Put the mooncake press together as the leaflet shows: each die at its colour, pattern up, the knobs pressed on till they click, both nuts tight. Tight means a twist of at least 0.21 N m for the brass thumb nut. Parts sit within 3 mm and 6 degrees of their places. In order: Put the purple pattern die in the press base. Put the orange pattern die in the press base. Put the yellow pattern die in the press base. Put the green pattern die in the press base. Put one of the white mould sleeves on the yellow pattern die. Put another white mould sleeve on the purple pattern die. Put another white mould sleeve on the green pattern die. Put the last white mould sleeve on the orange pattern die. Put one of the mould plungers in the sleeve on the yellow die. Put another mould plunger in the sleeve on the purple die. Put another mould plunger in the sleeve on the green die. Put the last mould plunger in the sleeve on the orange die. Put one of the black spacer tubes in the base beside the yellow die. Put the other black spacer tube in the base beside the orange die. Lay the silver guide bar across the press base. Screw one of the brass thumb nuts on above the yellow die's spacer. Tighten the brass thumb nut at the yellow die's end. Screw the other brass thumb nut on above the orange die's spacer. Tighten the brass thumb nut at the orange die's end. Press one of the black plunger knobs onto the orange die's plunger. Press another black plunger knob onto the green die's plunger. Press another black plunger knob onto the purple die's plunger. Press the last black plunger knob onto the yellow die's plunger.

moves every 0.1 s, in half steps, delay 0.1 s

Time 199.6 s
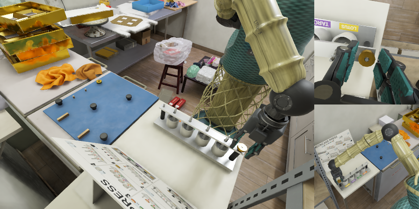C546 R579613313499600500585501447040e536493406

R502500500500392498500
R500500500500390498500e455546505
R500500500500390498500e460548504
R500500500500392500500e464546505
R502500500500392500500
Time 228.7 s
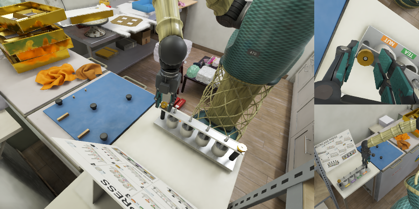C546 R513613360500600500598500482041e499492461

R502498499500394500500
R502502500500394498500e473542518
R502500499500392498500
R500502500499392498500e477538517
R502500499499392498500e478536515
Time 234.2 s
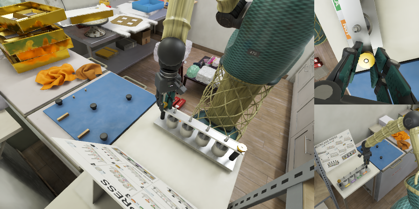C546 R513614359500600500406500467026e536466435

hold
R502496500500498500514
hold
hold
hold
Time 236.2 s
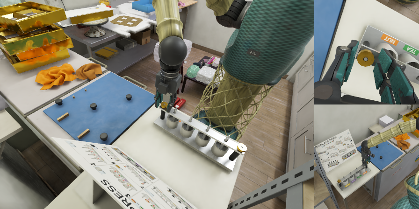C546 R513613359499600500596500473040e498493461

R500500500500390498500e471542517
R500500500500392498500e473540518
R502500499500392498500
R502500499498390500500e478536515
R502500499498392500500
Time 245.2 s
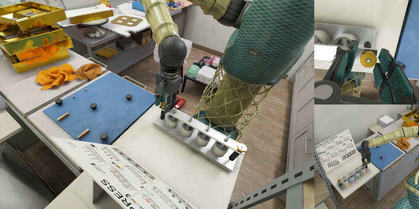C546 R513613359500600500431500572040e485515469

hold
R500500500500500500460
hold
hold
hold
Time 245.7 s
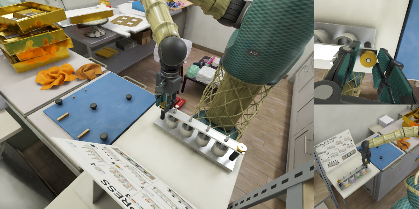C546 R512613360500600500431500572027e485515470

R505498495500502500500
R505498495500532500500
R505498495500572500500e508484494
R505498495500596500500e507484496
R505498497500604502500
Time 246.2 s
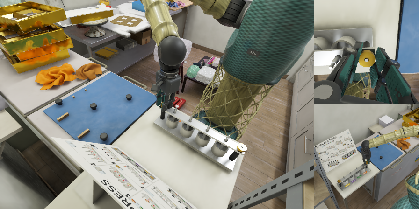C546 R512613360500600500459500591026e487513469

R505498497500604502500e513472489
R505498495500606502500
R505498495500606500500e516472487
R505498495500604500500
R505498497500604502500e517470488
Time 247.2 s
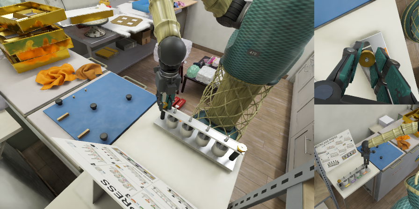C546 R512613360500600500600500506026e496497463

R505498497501606502500e531460477
R505498497501606502500
R505498497501604502500e538456472
R505496497501604502500
R505496497501604502500e545454468
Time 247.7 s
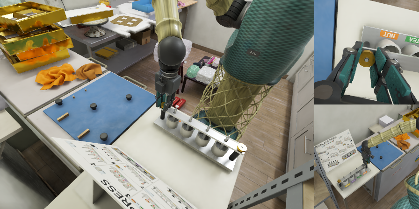C546 R512613360501600500562499422026e504486457

R505496497501606502500
R505496497501606502500e553454462
R505496497501604502500
R503496497501604502500e560456457
R503496497502604500500
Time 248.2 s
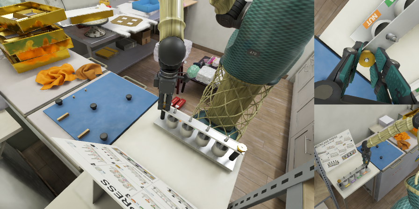C546 R513614360500600500472500404026e518475448

R503494497502578500500e545472470
hold
R502494499500510500500
hold
R502494499500504500515
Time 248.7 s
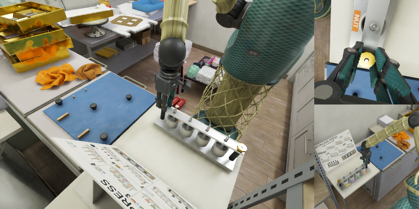C546 R513614360500600500435500424025e523471444

hold
hold
hold
R500500500
hold
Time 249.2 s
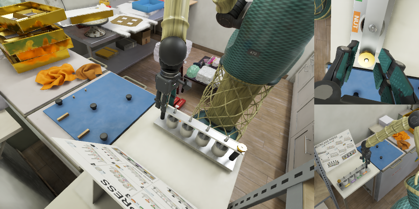C546 R513613360500600500434500425040e523471444

hold
hold
R500472500
R495448505500494500500
R477446519498476500500e482488557
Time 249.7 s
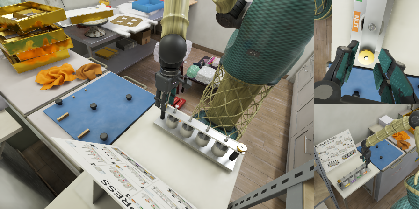C546 R512608360500600500435500424040e524468447

R459466533500458500500e456508569
R450486537500448500500e448522567
R452502534500446498500e449530557
R460508529500444498500e453534550
R465510526500444500500e456534545
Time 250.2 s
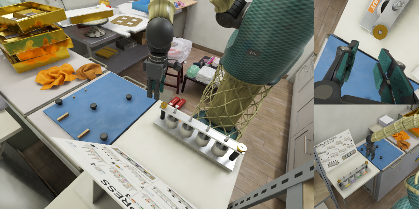C546 R501604368501600500476500403040e512474464

R467514527500444500500e459536541
R465516526500444500500e459536539
R465518526500444500500e462538538
R467516525500444500500e466536539
R469516525500444500500e468538537
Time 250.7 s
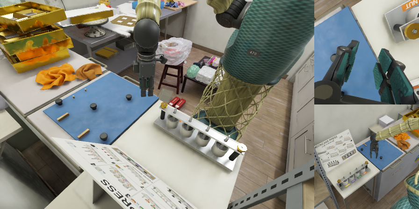C546 R491608376500600500528500404040e501484475

R468514523500444500500e470536538
R467516525500444500500e472536538
R465518526500444500500e472536536
R464518528500444500500e474538537
R462520530500444500500e476538537
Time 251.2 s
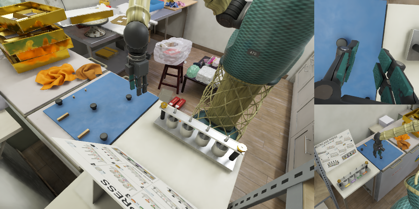C546 R481612383500600500573500431040e493494485

R459528531500446500500e476542537
R455532532500446500500e477542535
R459534531500456500500e480538532
R467530525500468500500
R482516514500482502500
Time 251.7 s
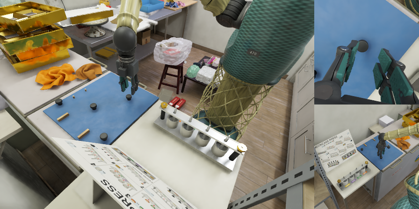C546 R470621391500600500595500468040e487504494

hold
hold
hold
R500518498500500500507
R501536496
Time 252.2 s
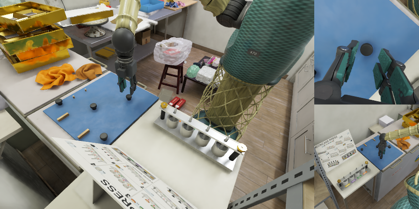C546 R469623391500600500596500471044e487505494

R501548496
R500546498e491524485
R502538500
R502526500
R500512500
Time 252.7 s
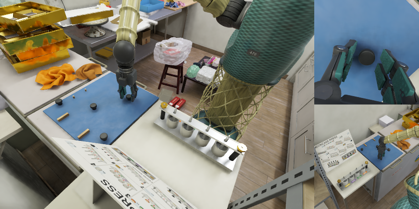C546 R469634391500600500596500471047e485510490

hold
hold
hold
R502500499500500500460
R502500499500500500460
R502498499500500500460
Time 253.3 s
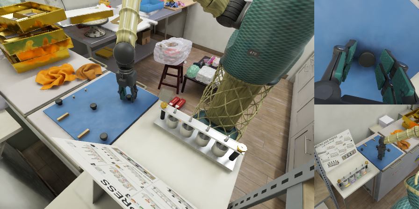C546 R469634391500600500596500471033e485510490

R502498500500500500490
R500494500500500500490
R502478499500500500490
R510456494500496500500
R530440479500486500500e510476502
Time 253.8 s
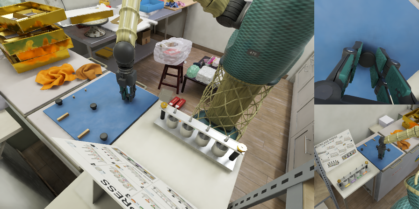C546 R470631391500600500596500471027e486508491

R552432464500476500500e513472491
R563440456502468500500e514472479
R561448455502464500500e511480474
R555456460500464498500e510482476
R550460463499464498500e510484478
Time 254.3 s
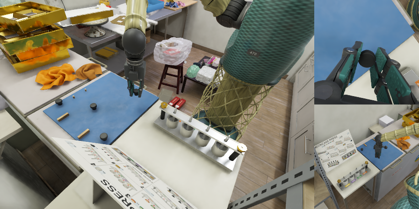C546 R483616381499600500600501497027e490501486

R548462465500462498500e507488479
R548462466500462500500e507490479
R548464466500462500500e507488479
R547464468500464500500e507490479
R546466466500464498500
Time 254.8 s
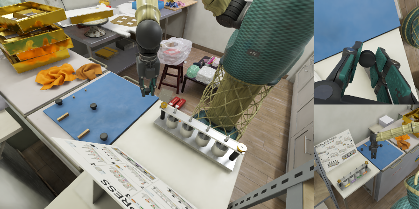C546 R496605372499600500595501531027e492497480

R546470466500462498500
R548474465500462498500
R550478465498464500500
R552480464498464500500e506498468
R555480462500462500500e507500463
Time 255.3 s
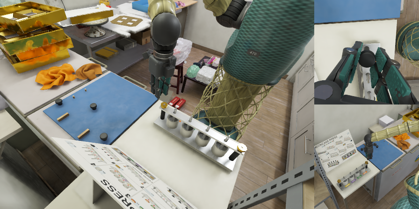C546 R509598363500600500579500562027e494495472

R563484456500462500500e512498451
R565494452500466498500e514500446
R550518465500478498500e507508454
R525538482498488500500e499516469
R507532496498496500500
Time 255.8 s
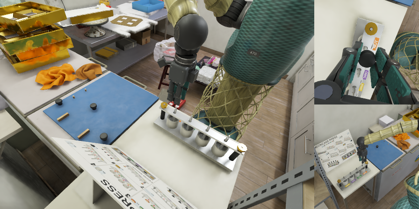C546 R524598352500600501558500581027e497496460

hold
R502498500
hold
hold
hold
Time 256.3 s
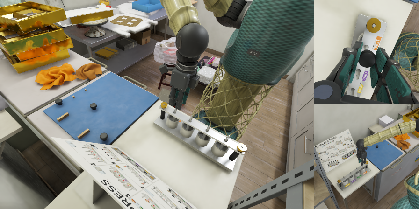C546 R524601352500600500557500582027e496497459

hold
R500500500
R500500500
hold
hold
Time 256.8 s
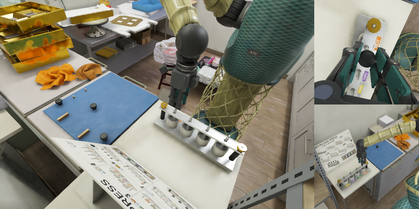C546 R524601352500600500558500582027e496497459

R500506498
R500512498
R502516499
R502516499
R502510500
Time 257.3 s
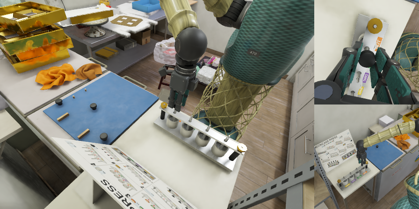C546 R524604352500600500558500582027e496498458

hold
hold
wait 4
R502498499
hold
hold
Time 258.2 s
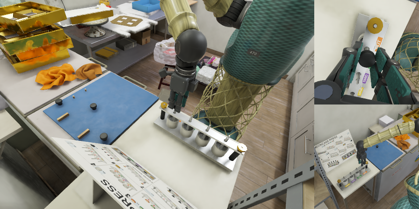C546 R524605352500600500558500582027e496498458

hold
R500508500
R500516500
R502514500
hold
hold
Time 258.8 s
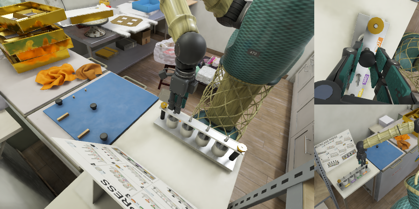C546 R524606352500600500558500582027e496498457

hold
R500508500
R500512500
R500518500
R500522500e495514495
Re493518496
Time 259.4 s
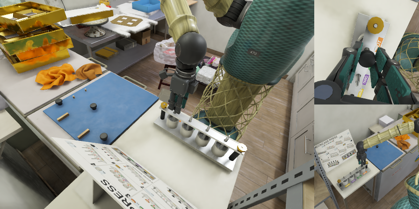C546 R524607352499600500558501582027e496499457

hold
R498512500
R500504500
R500496500
R500492500
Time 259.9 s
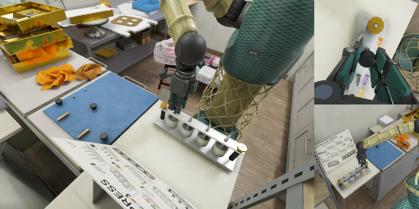C546 R524606352500600500558500582027e496499457

R500496500
R500504500
R500506500
hold
hold
R502502500500500500515
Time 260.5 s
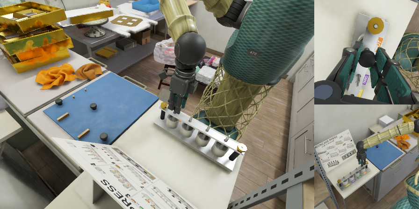C546 R524606352500600500558500582027e496499457

hold
hold
hold
R500488498
R500470498
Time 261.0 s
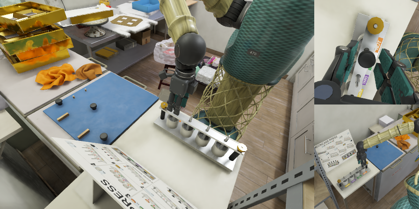C546 R524607352500600500558500582042e496499457

R488450497
R471438493e501488521
R444448484e494502515
R416478475e489516503
R402508471e488528491
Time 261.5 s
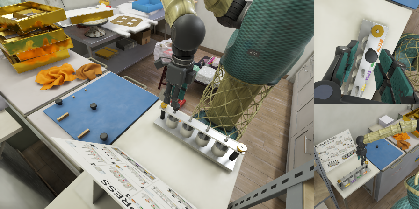C546 R515594350500600500558500582042e495498461

R402526471e487536484
R404534472e486540480
R406538472e487540476
R406542472e488544474
R406544472e489548470
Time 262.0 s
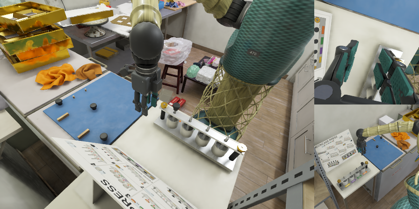C546 R489602342501600500558499582042e492509455

R406542472e491548469
R406542472e494548466
R410544473e497550464
R412550474e498556460
R423552477
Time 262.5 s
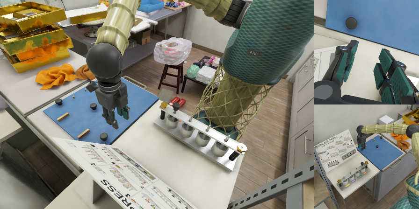C546 R464613335501600501558499582042e490523445

R443546482
R466530489
R487512495
R499502498
hold
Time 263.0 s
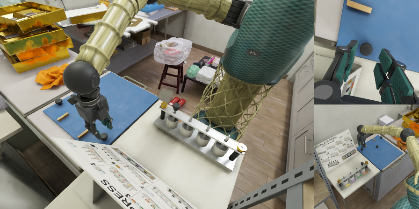C546 R452621332500600500558500582042e491530440

hold
R502518499500500500505
R502534499
R502548500
R500548500
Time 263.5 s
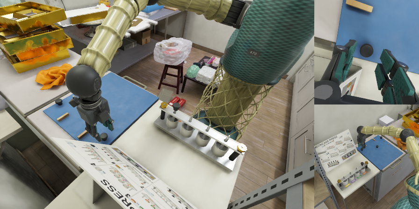C546 R453626332500600500558500582047e491533439

R500540500e498524501
R502526500
R502512500
hold
hold
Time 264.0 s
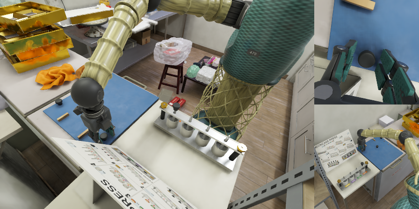C546 R452634332500600500558500582047e490536438

hold
R500500500
R500500500500500500460
R500500500500500500460
R502498500500500500460
R502498499500500500470
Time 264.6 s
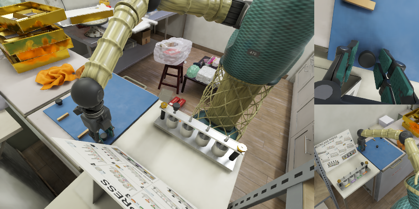C546 R452634332500600500558500582027e490536438

hold
hold
R502486500
R504464501
R514436501
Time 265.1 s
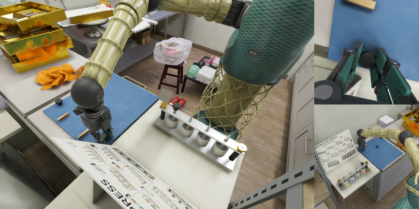C546 R453632332500600500558500582026e490534439

R534414504e502446525
R556410508e502438532
R576420511e504438532
R590438510e507442529
R600454511e508450525
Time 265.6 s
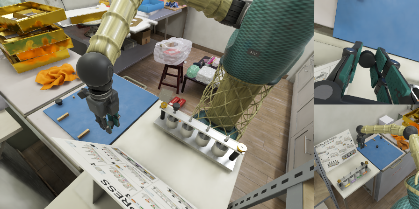C546 R466612333499600499558501582026e491518447

R606462512
R608464513
R608464513
R608464513e514460512
R608464513e514462510
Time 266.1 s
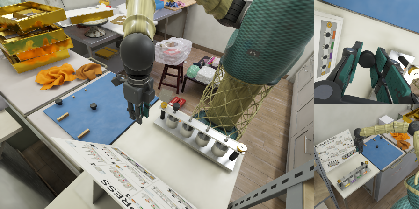C546 R494601337499600500558501582026e495505451

R608464514e519460505
R608466513e523460499
R611470511e524462496
R611486511e521468489
R610508513e521478481
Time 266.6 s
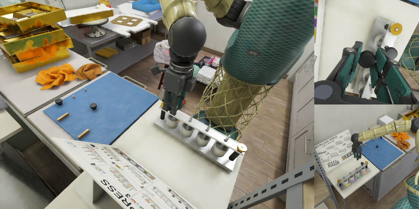C546 R523593340500600500558501582026e501495451

R588530512e516492475
R550546504500500500500e506508477
R522544501
R506524501
hold
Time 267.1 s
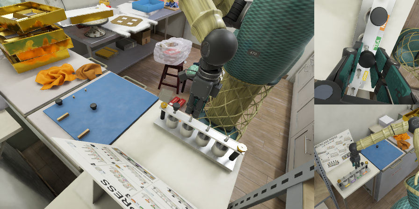C546 R539601342500600500558500582026e503495446

hold
hold
R500506498
R499510498
R500514498
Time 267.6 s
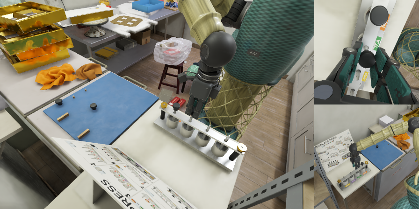C546 R539602342500600500558500582026e503495445

R500514498
R500510500
hold
hold
hold
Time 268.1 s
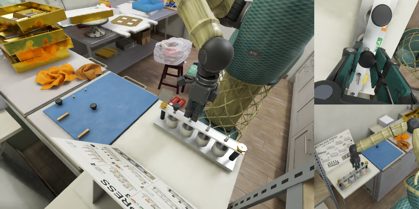C546 R538605342500600500558500582026e503496444

R502508500
R502516500
hold
hold
R500504500
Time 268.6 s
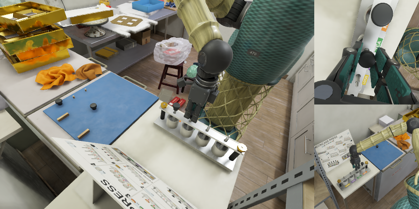C546 R538606342500600500558500582026e503496444

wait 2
R500508498
R500512500
R500518500
R500522500
R500522500
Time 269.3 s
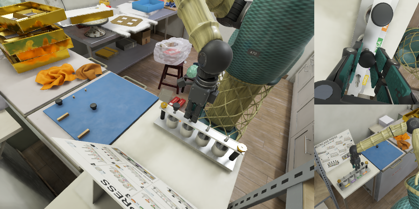C546 R539607342500600500558500582026e503497443

R500520500
R500512500
R500504500e495506503
R500498500
R500494500
R500496500
R502502500
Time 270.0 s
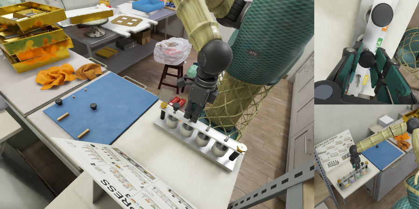C546 R538606342500600500558500582026e503497444

R500506500
hold
hold
hold
R500502498500500500516
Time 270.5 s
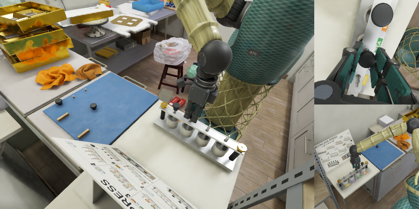C546 R538607342500600500558500582026e503497444

hold
hold
hold
R502488500
R502468500
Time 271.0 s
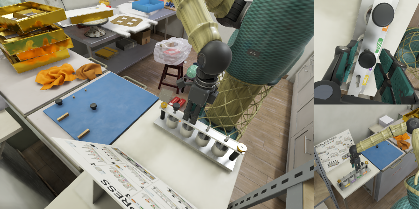C546 R538606342500600500558500582043e503497444

R489450503
R468438511e492484539
R440448518e482496549
R414474524e475508551
R401496527e470518552
